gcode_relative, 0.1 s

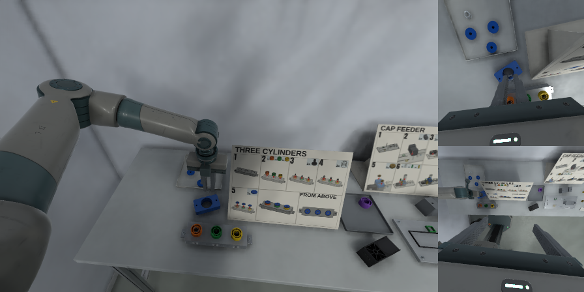R 487 -189 705, 0 0 -100, 0 -100 0, 128. L 539 146 120, 1 0 -100, 8 -100 0, 17. Base. Camera 138 19 702, 73 16 -66, 22 -98 0

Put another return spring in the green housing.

T1 G91 G1 X0.3 Y-0.5 Z-0.2
T2 G91 G1 X-26.1 Y-11.5 Z-2.4 A0.1 B-0.3 C-0.8 S11.2
